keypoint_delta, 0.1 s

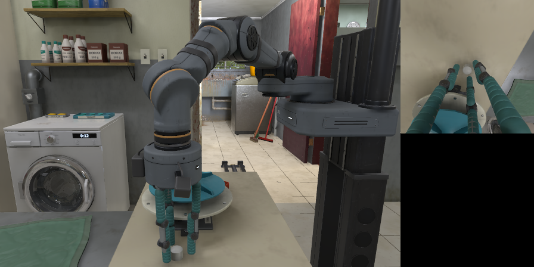R -47 325 466, 0 100 1, -55 1 -84, 41. Camera 350, 0 22 98, 100 1 0

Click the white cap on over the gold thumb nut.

R500508500499500500499500500
